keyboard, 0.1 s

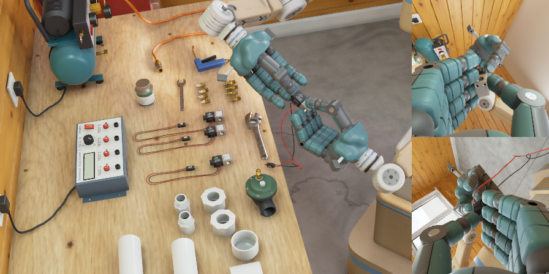R 91 1148 1369, 66 57 -49, -11 71 69, 3, tips 0 -15 178, 43 14 183, 14 14 183, -14 14 183, -43 14 183. L 137 1190 1321, -69 -43 58, 48 -87 -7, 12, tips 0 24 179, 43 -14 183, 14 -14 183, -14 -14 183, -43 -14 183. Camera 2359, -8 69 72, 99 11 0

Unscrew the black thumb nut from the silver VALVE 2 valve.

R> w1 k7 q5 j6 x3 L> x12
